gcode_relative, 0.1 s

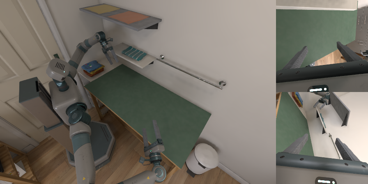R 432 -526 270, 43 90 4, 44 -24 86, 106. L 527 193 312, 16 -56 -81, 22 -78 59, 113. Base. Camera 159 -801 995, 38 57 -73, 84 -54 2

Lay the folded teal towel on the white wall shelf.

T1 G91 G1 X-0.6 Y0.0 Z-0.3 A0.2 B0.3 C0.0 S113.9
T2 G91 G1 X-5.0 Y-10.6 Z-11.1 A2.5 B0.8 C0.0 S117.6
